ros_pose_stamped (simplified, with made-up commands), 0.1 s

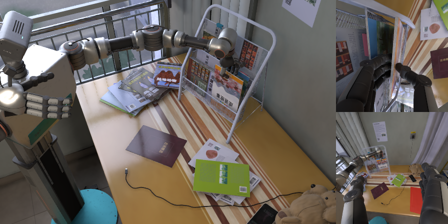R 420 -146 856, 50 80 -33, 85 -53 -3, 126, tips 0 -75 145, 23 74 147, 0 74 147, -23 74 147. L 664 676 370, 8 15 -98, -39 -90 -17, 3, tips 0 16 143, 23 -5 146, 0 -5 145, -23 -4 147. Base. Camera 1005 -575 1444, -34 60 -72, 89 45 -4
right_pose: {position: {x: 0.4196, y: -0.1456, z: 0.8561}, orientation: {x: -0.717, y: -0.386, z: -0.502, w: 0.291}}
right_gripper: {position: 0.1261}
right_thumb: {thumb_x: 0.0000, thumb_y: -0.0753, thumb_z: 0.1451}
right_index: {index_x: 0.0230, index_y: 0.0736, index_z: 0.1467}
right_middle: {middle_x: 0.0000, middle_y: 0.0736, middle_z: 0.1467}
right_ring: {ring_x: -0.0230, ring_y: 0.0736, ring_z: 0.1467}
left_pose: {position: {x: 0.6638, y: 0.6760, z: 0.3696}, orientation: {x: -0.975, y: 0.202, z: -0.024, w: 0.084}}
left_gripper: {position: 0.0033}
left_thumb: {thumb_x: 0.0000, thumb_y: 0.0160, thumb_z: 0.1429}
left_index: {index_x: 0.0230, index_y: -0.0050, index_z: 0.1462}
left_middle: {middle_x: 0.0000, middle_y: -0.0050, middle_z: 0.1455}
left_ring: {ring_x: -0.0230, ring_y: -0.0043, ring_z: 0.1470}
base: {forward: 0.0000, left: 0.0000, turn_left: 0.000}

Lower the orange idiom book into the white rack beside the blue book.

right_pose: {position: {x: 0.4194, y: -0.1455, z: 0.8562}, orientation: {x: -0.717, y: -0.386, z: -0.502, w: 0.291}}
left_pose: {position: {x: 0.6669, y: 0.6848, z: 0.3790}, orientation: {x: -0.971, y: 0.202, z: -0.032, w: 0.124}}
left_gripper: {position: 0.0108}
left_thumb: {thumb_x: 0.0000, thumb_y: 0.0216, thumb_z: 0.1434}
left_index: {index_x: 0.0230, index_y: -0.0110, index_z: 0.1456}
left_middle: {middle_x: 0.0000, middle_y: -0.0110, middle_z: 0.1449}
left_ring: {ring_x: -0.0230, ring_y: -0.0098, ring_z: 0.1460}
